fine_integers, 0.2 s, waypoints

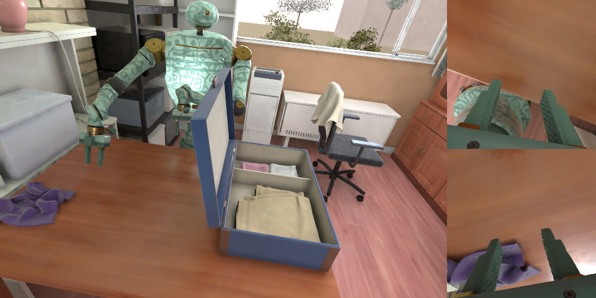R 628 -410 95, 37 -9 -92, 26 97 0, 47. L 350 -64 107, 28 -2 -96, -2 -100 1, 47. Base. Camera 1470 53 709, -85 8 -52, 4 100 9
62755,-41024,9521,3587,27301,-644,4651,35013,-6420,10721,30945,-253,4425,4695,0,0,0

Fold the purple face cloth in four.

62799,-41037,9486,3584,27307,-627,4651,35060,-6446,10701,30953,-251,4407,4695,2057,-4884,400
